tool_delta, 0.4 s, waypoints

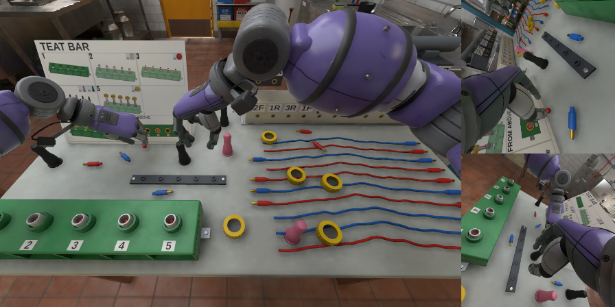R -66 278 268, -1 100 0, -96 -1 27, 32, tips 15 24 124, 24 71 125, 7 71 125, -10 40 66. L -281 392 378, 0 93 38, -100 0 0, 13, tips 15 -27 124, 15 -66 125, 6 -44 74, -10 -40 66. Base. Head 0 50. Camera 1244, 0 76 64, 100 0 0

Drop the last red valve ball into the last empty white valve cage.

R500500500t500500500i500500500m500501500r500500500 L497500542500501500501t500499500i500501500m500500500r500500500
